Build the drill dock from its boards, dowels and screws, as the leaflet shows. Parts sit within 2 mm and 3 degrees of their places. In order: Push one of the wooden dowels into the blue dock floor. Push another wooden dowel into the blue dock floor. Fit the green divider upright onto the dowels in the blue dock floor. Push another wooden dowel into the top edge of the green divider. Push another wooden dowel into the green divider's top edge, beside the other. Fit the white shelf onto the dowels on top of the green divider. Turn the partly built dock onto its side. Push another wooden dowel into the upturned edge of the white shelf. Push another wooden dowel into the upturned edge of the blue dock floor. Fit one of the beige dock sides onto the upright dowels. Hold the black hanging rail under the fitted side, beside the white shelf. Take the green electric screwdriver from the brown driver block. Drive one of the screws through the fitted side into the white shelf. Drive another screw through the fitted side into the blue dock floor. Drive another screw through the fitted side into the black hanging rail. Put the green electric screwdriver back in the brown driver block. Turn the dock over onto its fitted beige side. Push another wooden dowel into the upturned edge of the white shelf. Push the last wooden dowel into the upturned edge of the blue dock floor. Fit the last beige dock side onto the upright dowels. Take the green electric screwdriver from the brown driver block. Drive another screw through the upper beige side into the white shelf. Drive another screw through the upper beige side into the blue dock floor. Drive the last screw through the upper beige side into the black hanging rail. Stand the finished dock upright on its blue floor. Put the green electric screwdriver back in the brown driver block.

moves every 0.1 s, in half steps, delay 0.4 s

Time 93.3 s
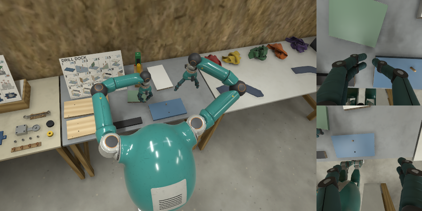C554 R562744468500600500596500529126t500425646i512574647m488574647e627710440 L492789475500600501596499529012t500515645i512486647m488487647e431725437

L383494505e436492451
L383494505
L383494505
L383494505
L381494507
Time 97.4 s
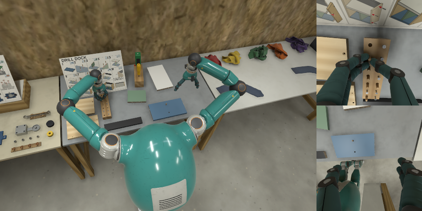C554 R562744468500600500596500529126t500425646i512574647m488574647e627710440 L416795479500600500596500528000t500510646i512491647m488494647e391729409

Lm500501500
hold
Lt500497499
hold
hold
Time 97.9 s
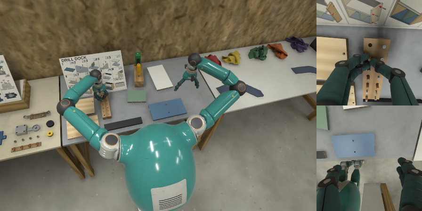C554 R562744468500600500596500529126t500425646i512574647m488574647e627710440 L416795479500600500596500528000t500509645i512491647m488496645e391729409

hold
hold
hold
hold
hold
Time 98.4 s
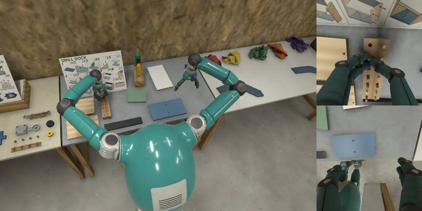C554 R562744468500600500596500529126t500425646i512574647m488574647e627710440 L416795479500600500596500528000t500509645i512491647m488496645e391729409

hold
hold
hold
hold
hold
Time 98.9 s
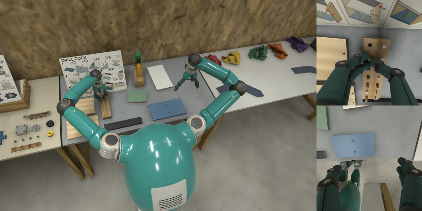C554 R562744468500600500596500529126t500425646i512574647m488574647e627710440 L416795479500600500596500528000t500509645i512491647m488496645e391729409

hold
hold
hold
L500492500
L500484500
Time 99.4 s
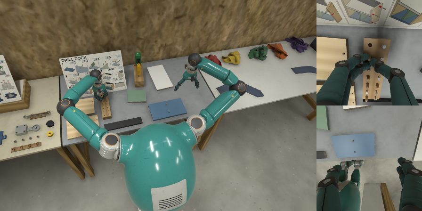C554 R562744468500600500596500529126t500425646i512574647m488574647e627710440 L416795479500600500596500528000t500509645i512491647m488496645e391729409

L500474500
L501468499
L511460497
L528456496
L558466490
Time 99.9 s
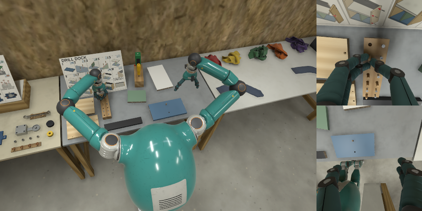C554 R562744468500600500596500529126t500425646i512574647m488574647e627710440 L416793479500600500596500528000t500509645i512491647m488496645e391728409

L586478485
L600486482
L604490483e527484530
L604492483
L605494481
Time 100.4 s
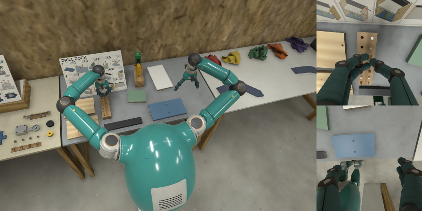C554 R562744468500600500596500529126t500425646i512574647m488574647e627710440 L425783477500600500596500528000t500509645i512491647m488496645e392724409

L602496482
L602496482
L602496482
L604496483500500500500
L605498481
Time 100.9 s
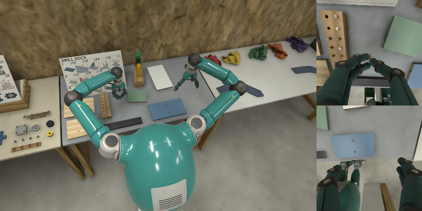C554 R562744468500600500596500529126t500425646i512574647m488574647e627710440 L454781472500600500596500528000t500509645i512491647m488496645e400721418

L605500481e569490537
L604502483
L602502482
L604502483
L604504483
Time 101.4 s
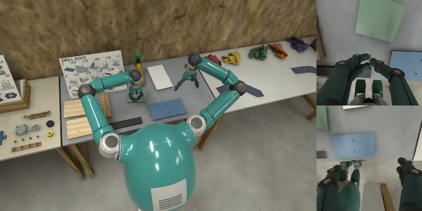C554 R562744468500600500596500529126t500425646i512574647m488574647e627710440 L483780467500600500596500528000t500509645i512491647m488496645e416720429

L604506483
L602508482
L602510482
L595512483
L559508491
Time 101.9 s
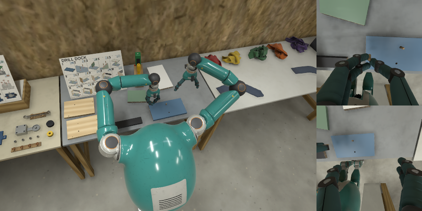C554 R562744468500600500596500529126t500425646i512574647m488574647e627710440 L511781462500600499596500528000t500509645i512491647m488496645e438719437

L520502496
hold
hold
hold
hold
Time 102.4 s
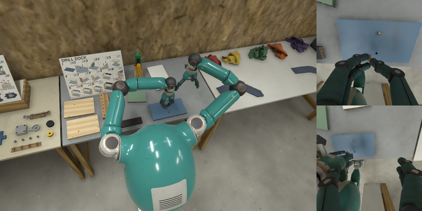C554 R562744468500600500596500529126t500425646i512574647m488574647e627710440 L534783458500600499596500528000t500509645i512491647m488496645e461721439

R500504500 L500498500
R499512501e498524511 Le500496500
R499520501e496548523 L499498501e500502500
R501528501499500499500e494560524 Le499514501
R500532500e493562523 L501496501e500518503
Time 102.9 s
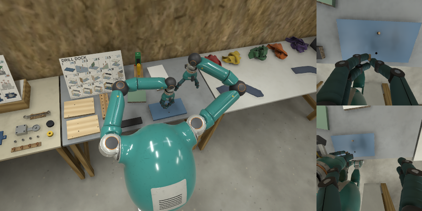C554 R562744468500600500596500529126t500425646i512574647m488574647e627710440 L533783458500600500596500528000t500509645i512491647m488496645e461721439

R499534499e491564525 Le500520503
R499532499e491560525 L503492500e501514501
R499530499t500497499e494546519 L501496501e504514501
R499522499t500496499e498528509 L501498501e506510500
R499512499t500497499e499514501 Le504506501
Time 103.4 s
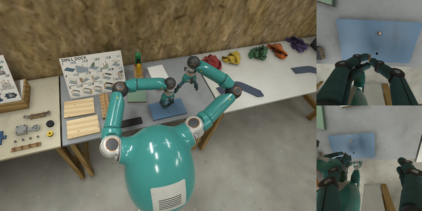C554 R562751468500600499596501528126t500427646i512574647m488574647e626722444 L533783458501600499596499528000t500509645i512491647m488496645e460723440

Rt500497498e499504501
R499500499t500497498
Rt500496498
hold
hold
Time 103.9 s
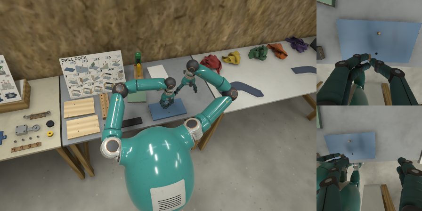C554 R562756468499600499596501528126t500426646i512574647m488574647e625733448 L533783458501600500596499528000t500509645i512491647m488496645e460727440

Rt500496498 Le503512503
Le506532508
Rt500496498 Le511552512
Re499500501 Le512560511
L501500501501500501500e516560509
Rt500495499 L506500500e517556505
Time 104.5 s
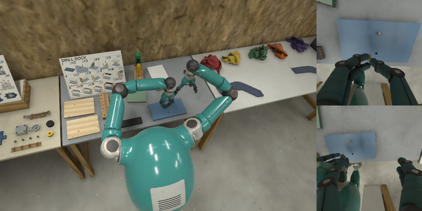C554 R562756468500600499596501528126t500426646i512574647m488574647e625732448 L533783458501600500596499528000t500509645i512491647m488496645e460728440

L525508496e540538501
Rt500495498 L546516493
R497502500501500501500 L545524492
Rt500484493 L531528490e534518495
R490500499t500477491 L517522493e528516496
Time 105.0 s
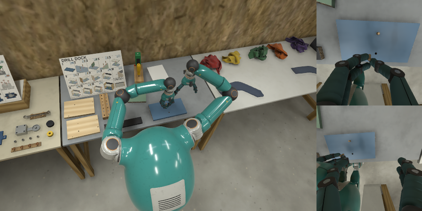C554 R562756468500600499596500528126t500427647i512574647m488574647e625732448 L534783458502600500596498528000t500509645i512491647m488496645e461743443

Rt500474489
Rt500483491
hold
Rt500490494 L501504501
Rt500492496
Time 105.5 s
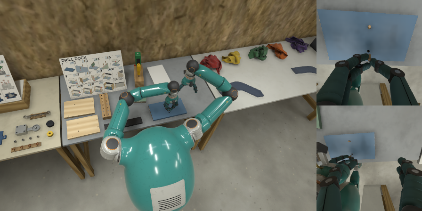C554 R562756468500600500596500528126t500425646i512574647m488574647e626732447 L541788457503600501596497528000t500509645i512491647m488496645e468749443

Rt500493496
Rt500494497
Rt500495497
Rt500495498
Rt500496498
Rt500496498
Rt500497498
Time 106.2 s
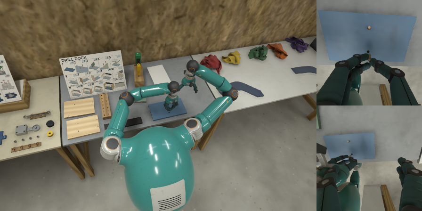C554 R562756468500600500596500528126t500421644i512574647m488574647e626732447 L541788457504600502596496528000t500509645i512491647m488496645e468749443

hold
Rt500496498
hold
Rt500496498
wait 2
R517496505t500496498
R542496510e528486460
R568494520t500499499e538478440
R583494524t500501501
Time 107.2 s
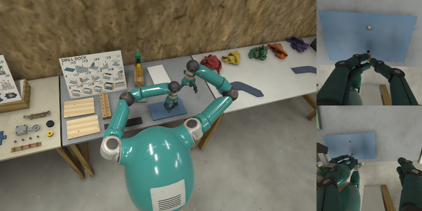C554 R562756468500600500596500528126t500424645i512574647m488574647e626732447 L541788457503600502596497528000t500509645i512491647m488496645e468749442

R589494526t500503502
R589494526t500504502 L500500500499500501500
R581494524
R569494522
R552496517 Lt500498499i500506498
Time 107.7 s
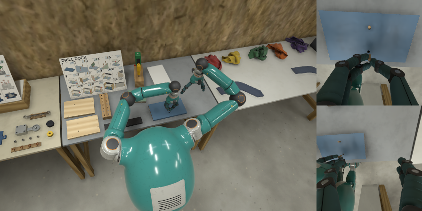C554 R578755472499600499596501529126t500421644i512574647m488574647e633729435 L541789457501600500596499528000t500509645i512491647m488496645e469749442

R536498511
R517498505
hold
R500500500
hold
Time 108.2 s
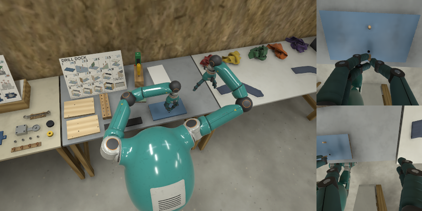C554 R596754478499600499596501529126t500425645i512574647m488574647e638725423 L541789457500600500596500528000t500509645i512492647m488496645e470748442

hold
L499506499
L499512499e492496500
L497520500e486494501
L496522499e486498501
L497518497
L499510499
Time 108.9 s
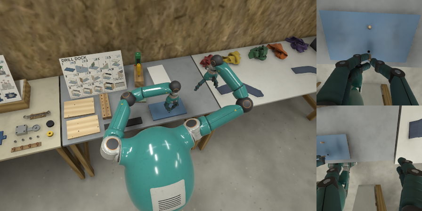C554 R598754478499600500596501529126t500425645i512574647m488574647e638724422 L541789457500600500596500528000t500510645i512492647m488496645e470749442

L500506500
hold
hold
hold
L500504500
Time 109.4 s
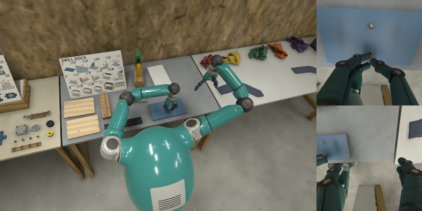C554 R598754478500600500596501529126t500425645i512574647m488574647e638724422 L540794456500600500596500528000t500510645i512492647m488496645e468748442

L500508500
L499512499
L499512499
L500510500
L500508500
L500506500
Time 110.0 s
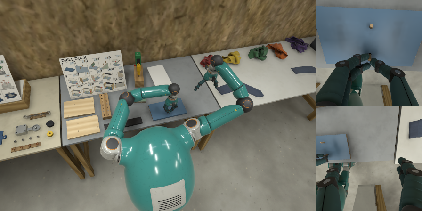C554 R598754478500600500596501529126t500425645i512574647m488574647e638724422 L540795456500600500596500528000t500510645i512492647m488496645e468749442

hold
hold
Li500503499
Lt500499500i500501500
Lt500501500i500499500m500499500
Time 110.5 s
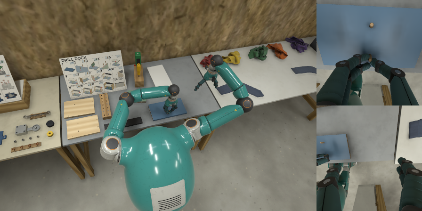C554 R598754478500600500596501529126t500425645i512574647m488574647e638724422 L540797456500600500596500528000t500510645i512493646m488496645e467750443

Lt500502500i500498500m500497500
Lt500504500i500497500m500496500
Lt500504500i500496500m500495500
Lm500497500
Lt500501500i500497500m500495501
Lm500495501
Lm500496501
Lm500497501
hold
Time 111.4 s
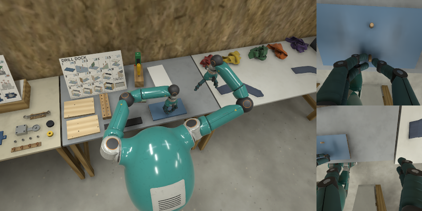C554 R598754478500600500596501529126t500425645i512574647m488574647e638724422 L540797456500600500596500528008t500515645i512488647m488492645e467750443

hold
L500492500
L500482500
L497476500e494474500
L492476500e489466501
L482488502e477478501
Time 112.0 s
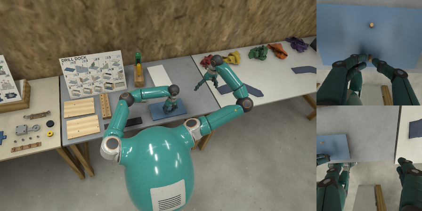C554 R598754478499600500596501529126t500425645i512574647m488574647e638724422 L540797456500600500596500528011t500515645i512486647m488486646e467750443

L477504501e472494502
L483516501e482508502
L494518500
hold
L497512500499500501500
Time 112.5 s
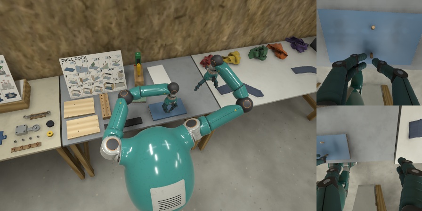C554 R598753478499600500596501529126t500425645i512574647m488574647e638724422 L538792457500600500596500528012t500515645i512486647m488486646e465745443

hold
hold
L496518499
L496526499t500500501
L496528499
